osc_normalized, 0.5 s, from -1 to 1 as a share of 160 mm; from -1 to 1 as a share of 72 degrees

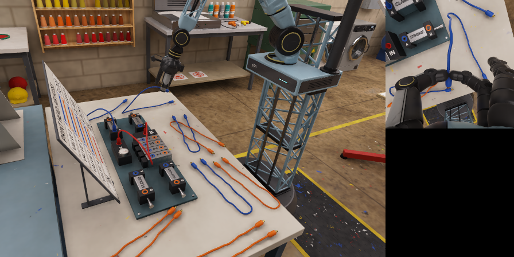R 625 -217 161, 28 -9 -96, -44 -90 -5, 0, tips 0 -15 157, 30 94 176, 0 9 160, -30 94 176. Base. Camera 1157 931 746, -46 -71 -54, -87 49 8

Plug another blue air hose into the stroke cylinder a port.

[0.383, 0.241, 0.127, -0.134, -0.334, -0.200, 1.00, 0.000, 0.000, 0.000, 0.000, 0.000, 0.000, 0.000, -0.013, -0.008, 0.000, 0.000, 0.000, 0.000, 0.000, 0.000]
